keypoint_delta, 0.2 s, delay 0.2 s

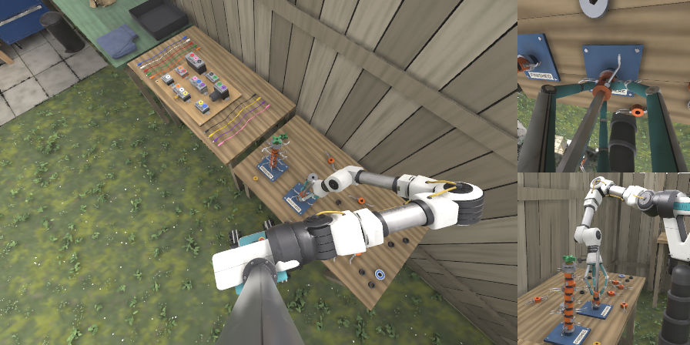R 245 1064 276, -31 95 4, 21 11 -97, 34, tips 0 -25 198, 18 11 198, -21 11 199. Base. Camera 1164, 0 93 36, 100 1 0

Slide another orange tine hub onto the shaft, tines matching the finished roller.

R501509500499500506500501495t500497500i503501500m497502500 B500500500
